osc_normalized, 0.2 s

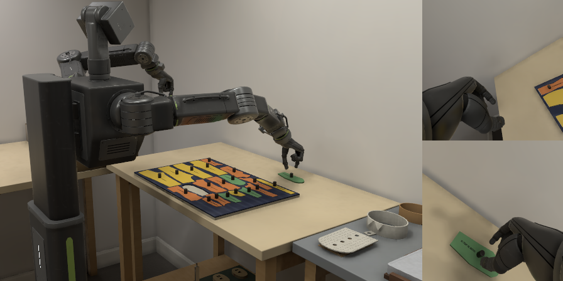R 719 -125 900, -1 1 -100, 99 -16 -1, 16, tips 13 19 105, 13 60 106, 5 37 62, -8 34 55, -18 33 50. L 458 321 1120, 0 0 -100, -96 -30 0, 16, tips 12 -20 104, 12 -59 106, 6 -37 63, -8 -34 55, -18 -33 50. Base. Camera -525 -1407 1432, 55 80 -24, 82 -57 0

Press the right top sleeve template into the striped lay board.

[0.001, 0.000, -0.002, -0.003, -0.002, -0.002, 0.59, 0.000, 0.000, 0.000, 0.000, 0.000, 0.000, 0.000, 0.000, 0.000, 0.000, 0.000, 0.000, 0.000, 0.000, 0.000, -0.001, -0.003, 0.001, 0.000, 0.000, 0.000, 0.61, 0.000, 0.000, 0.000, 0.000, 0.000, 0.000, 0.000, 0.000, 0.000, 0.000, 0.000, 0.000, 0.000, 0.000, 0.000, 0.000, 0.000, 0.000]
